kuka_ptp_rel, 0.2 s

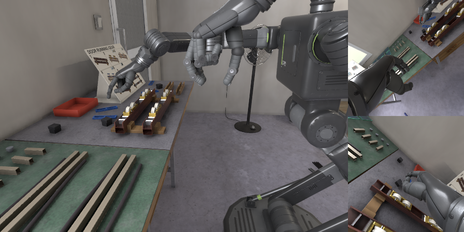R joints 92 -5 -85 52 51 -68 58, 657 94 966, 9 1 -100, 99 8 9, 0, tips 33 80 94, 29 111 121, 5 39 68, -10 37 61, -21 37 59. L joints 56 103 -26 122 102 -72 17, 351 400 1105, 0 -1 -100, -98 18 0, 33, tips 15 -23 124, 24 -71 125, 6 -71 125, -10 -40 66, -22 -39 60. Torso joints 267. Base. Camera 364 809 1196, 15 -91 -38, -99 -15 -3

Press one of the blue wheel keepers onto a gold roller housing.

R: PTP_REL {A1 -0.05, A2 0.37, A3 0.01, A4 0.57, A5 -0.09, A6 -0.12, A7 0.16}
R: SET_thumb({thumb_x 0.9, thumb_y -2.9, thumb_z 2.4})
R: SET_middle({middle_x 0.1, middle_y 1.1, middle_z -3.6})
R: SET_little({little_x -1.4, little_y -0.5, little_z -0.2})
L: GRIP(33.7)
